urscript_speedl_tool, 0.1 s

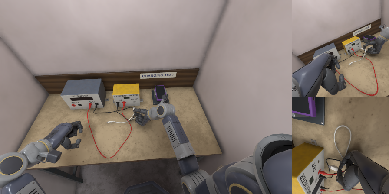R -72 626 413, -90 18 39, 17 98 -6, 0, tips 18 37 108, 19 52 109, 6 45 63, -10 43 56, -22 41 51. L -272 515 221, 30 93 22, 3 23 -97, 11, tips 18 -29 106, 18 -65 108, 6 -44 74, -10 -40 66, -21 -39 60. Base. Camera 673, 0 76 65, 100 0 0

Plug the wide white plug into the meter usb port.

speedl(in_tool([0.083, 0.016, 0.039, -0.13, 0.01, -0.33]), a=5) # right
rq_move(254) # right
set_thumb([0.000, 0.000, 0.000]) # right
set_index([0.000, 0.000, 0.000]) # right
set_middle([0.000, 0.000, 0.000]) # right
set_ring([0.000, 0.000, 0.000]) # right
set_little([0.000, 0.000, 0.000]) # right
speedl(in_tool([0.000, 0.000, 0.000, 0.00, 0.00, 0.00]), a=5) # left
rq_move(227) # left
set_thumb([0.000, 0.000, 0.000]) # left
set_index([0.000, 0.000, 0.000]) # left
set_middle([0.000, 0.000, 0.000]) # left
set_ring([0.000, 0.000, 0.000]) # left
set_little([0.000, 0.000, 0.000]) # left
set_base([0.000, 0.000, 0.00])
